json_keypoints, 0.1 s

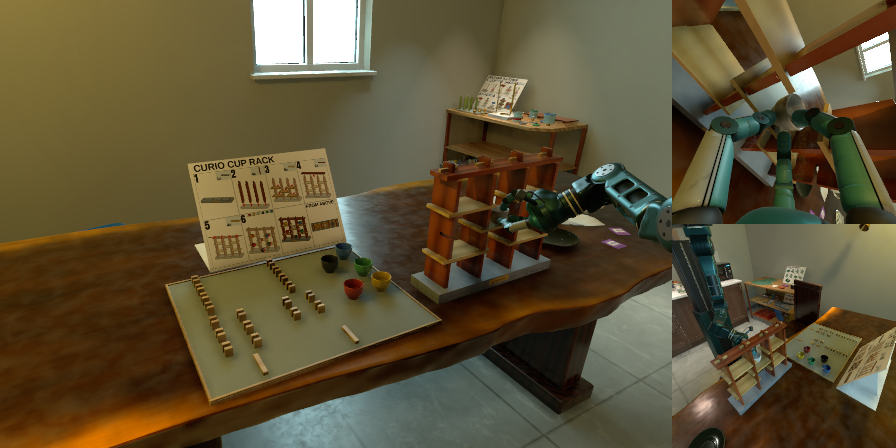R 528 -182 193, 89 -13 -44, 10 -89 45, 23, tips 0 -19 152, 17 10 153, -17 10 153. Base. Camera -46 772 605, 74 -55 -39, -59 -80 2
{"arm": {"points": [421.1, -167.4, 245.5, 526.0, -163.4, 183.6, 530.1, -201.4, 202.9], "thumb": [0.0, -19.5, 152.3], "index": [17.1, 9.9, 152.7], "middle": [-17.2, 9.9, 152.7]}, "base": [0.0, 0.0, 0.000]}

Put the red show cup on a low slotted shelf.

{"arm": {"points": [419.5, -168.3, 237.9, 528.8, -165.0, 184.1, 531.4, -202.6, 203.9], "thumb": [0.0, -19.3, 152.3], "index": [17.3, 10.1, 152.7], "middle": [-17.3, 9.4, 152.7]}}
